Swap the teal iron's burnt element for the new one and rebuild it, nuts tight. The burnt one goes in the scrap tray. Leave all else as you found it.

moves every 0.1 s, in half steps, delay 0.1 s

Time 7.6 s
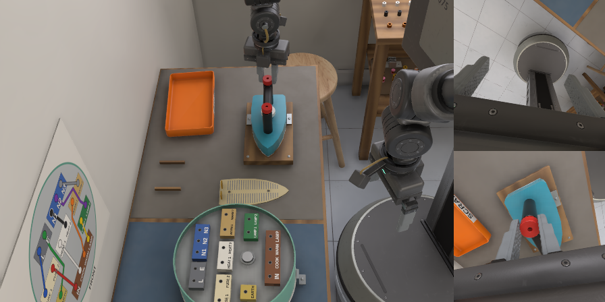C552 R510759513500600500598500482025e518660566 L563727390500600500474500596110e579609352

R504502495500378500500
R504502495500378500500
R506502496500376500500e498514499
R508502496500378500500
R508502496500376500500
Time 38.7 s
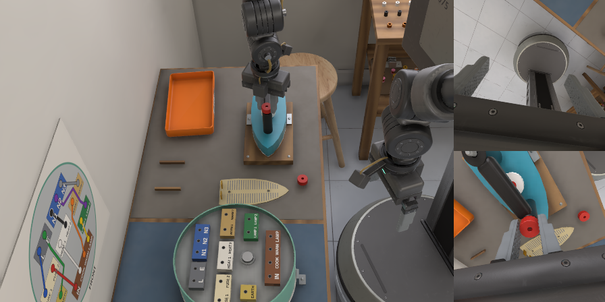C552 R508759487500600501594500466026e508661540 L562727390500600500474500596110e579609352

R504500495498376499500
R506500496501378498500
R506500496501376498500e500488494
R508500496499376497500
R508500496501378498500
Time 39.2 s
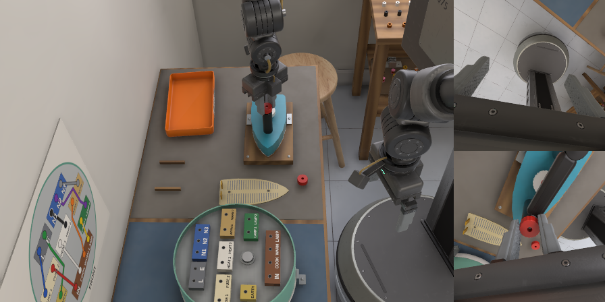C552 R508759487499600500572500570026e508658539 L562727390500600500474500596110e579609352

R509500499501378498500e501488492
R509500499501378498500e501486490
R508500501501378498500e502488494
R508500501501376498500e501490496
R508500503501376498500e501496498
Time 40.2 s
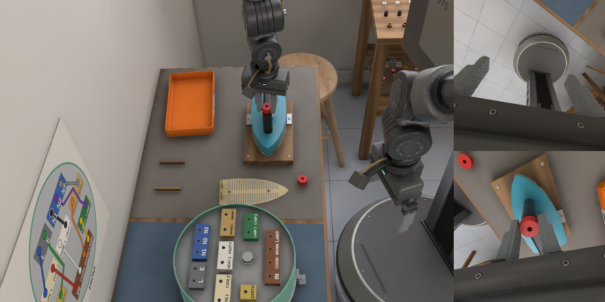C552 R508759486499600500401499516026e508656537 L562727389500600500474500596110e579609352

R504500506501376498500e500502506
R502500505501378498500
R502500505502378501500
R501500504502378501500
R501500504502384501500
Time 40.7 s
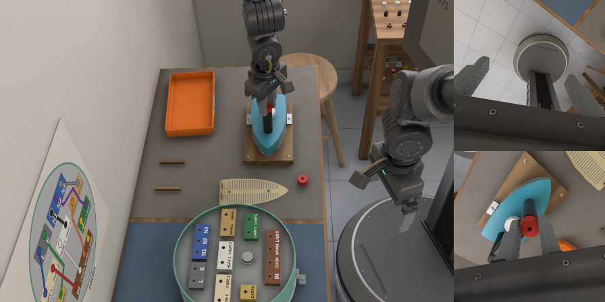C552 R509759486500600500442499419026e508655537 L563727389500600500474500596110e579609352

R501500503501426498500
hold
hold
hold
R499500502500502500512
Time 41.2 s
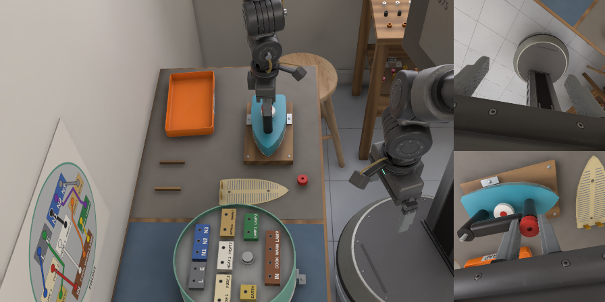C552 R509759486500600500493500400026e508654537 L563727389500600500474500596110e579609352

R499500502502512501500
R500500500502552501500
R501500498500594500500e499506504
R500500500499618502500
R500500500499622502500
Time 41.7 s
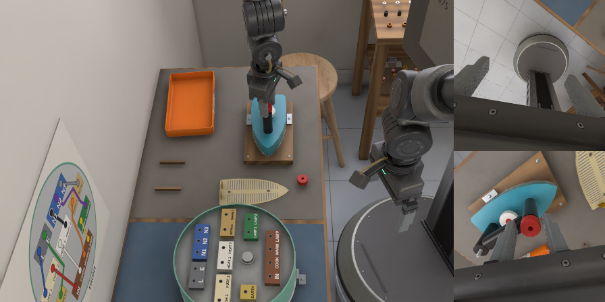C552 R509759487500600500448500414038e508655537 L563727389500600500474500596110e579609352

R502500501500620500500e499508508
R500500500498622499500
R500500500500622500500
R500500500500624500500e499508504
R501500498500622500500
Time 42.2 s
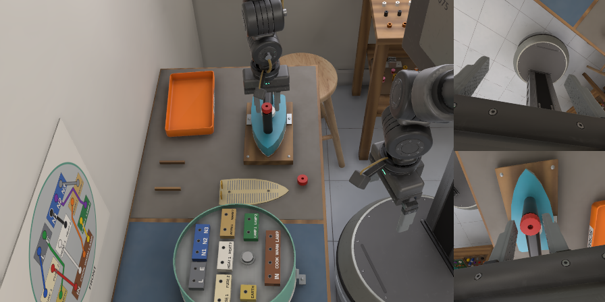C552 R509759487500600500400500508038e508658539 L563727390500600500474500596110e579609352

R500500500500622500500
R500500500500620500500
R500500500500622500500e500504506
R500500500500622500500
R500498500500622500500
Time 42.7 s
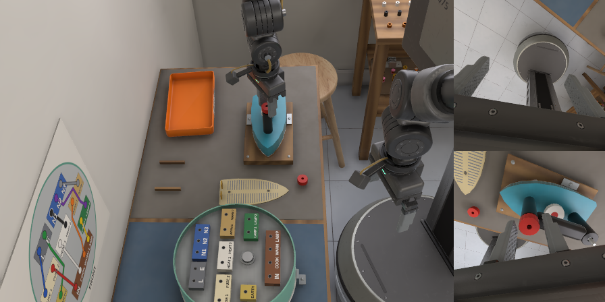C552 R509759487500600500463500593038e508661540 L563727390500600500474500596110e579609352

R502500501500622500500
R500500500500622500500e499508502
R500500500500622500500
R500500500500620500500
R500500500500622500500e500508500
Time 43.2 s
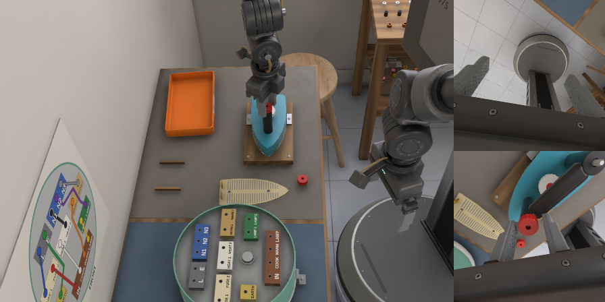C552 R509759487500600500567500574038e508663541 L563727390500600500474500596110e579609352

R500500500500624500500
R502500501500622500500
R502500501500622500500
R500500500500622500500e500490494
R500500500500622500500e500480494
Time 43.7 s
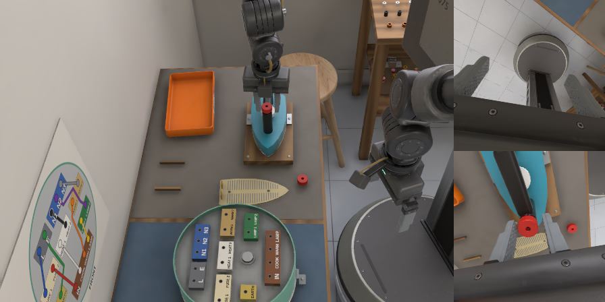C552 R509759487499600500596501473038e508666542 L563727390500600500474500596110e579609352

R500498500500622500500
R501498498500614500478
R500500500498574499500e501502504
R500500500498524499500
R500500500500458500500
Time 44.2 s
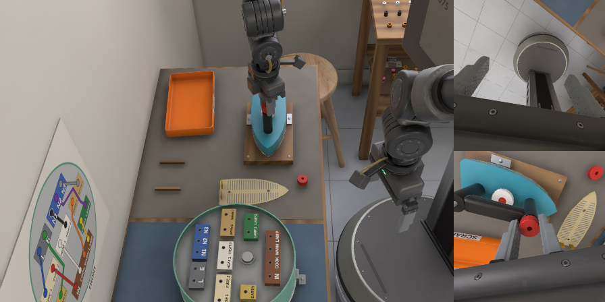C552 R509759487500600500540500409027e508665542 L563727390500600500474500596110e579609352

R500500500500406500500
R501500498500380500500e501490498
R503500499500376500500
R503500499500376500500
R503500499502378501500e499488489
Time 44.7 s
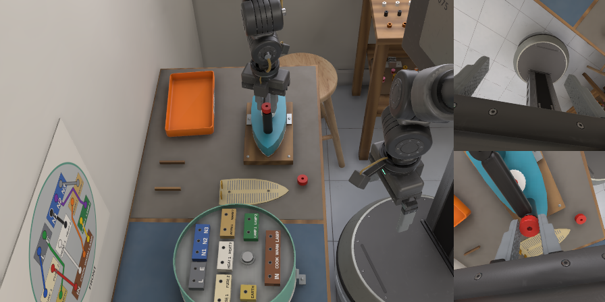C552 R508759487500600500596500474027e508663541 L562727390500600500474500596110e579609352

R503500497502376501500
R505500498500374500500
R505500498500378500500e500490494
R505500498500378500500
R507500498500376500500
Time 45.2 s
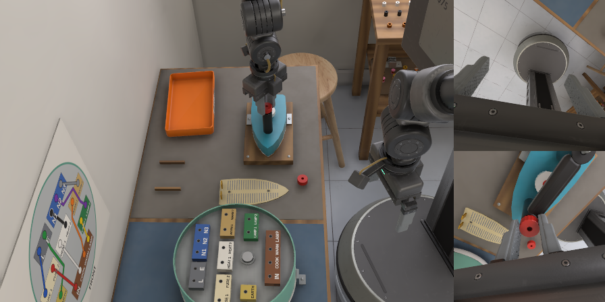C552 R508759487500600500566500575027e508661540 L562727390500600500474500596110e579609352

R507500498500376500500e501488496
R506500500501376498500
R508500501501378498500
R508500501501376498500e501488492
R508500503503374499500e500484487
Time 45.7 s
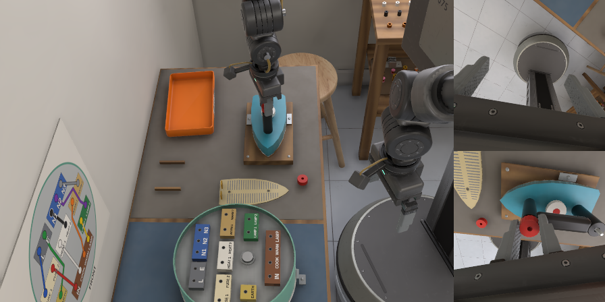C552 R508759486499600500461500592027e508658539 L562727389500600500474500596110e579609352

R508500503502376501500e501488492
R508500503502376501500e500490494
R505500504503376499500e501488492
R505500504503376499500
R505500504503376499500e499502502
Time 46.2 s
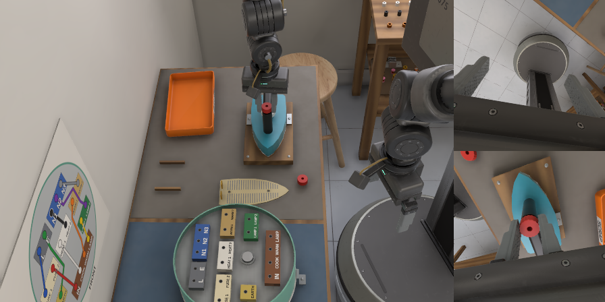C552 R508759486499600499400499505027e508655537 L563727389500600500474500596110e579609352

R505500504502374501500
R503500503502376501500
R503500503502378501500
R503500503502378501500
R501500503500384500500
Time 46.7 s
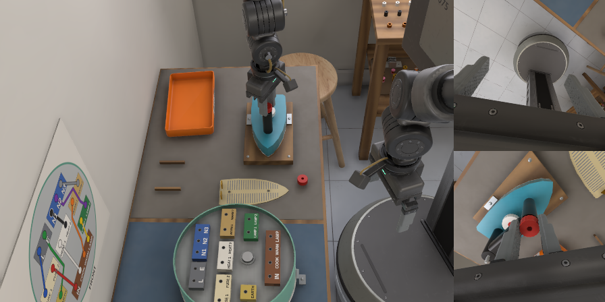C552 R509759486500600500452500412027e508655537 L563727390500600500474500596110e579609352

R501500503500426500500
R501500503500470500500
hold
hold
R502500501500502500511
R502500501500512500500
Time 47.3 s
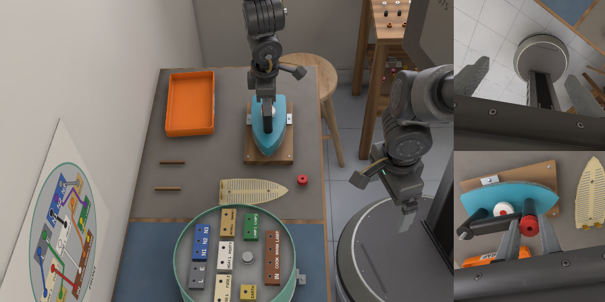C552 R509759486500600500495500400027e508654537 L563727389500600500474500596110e579609352

R502500501500554500500
R500500500500596500500e499506497
R500500500500616500500
R500500500500622500500
R500500500500624500500
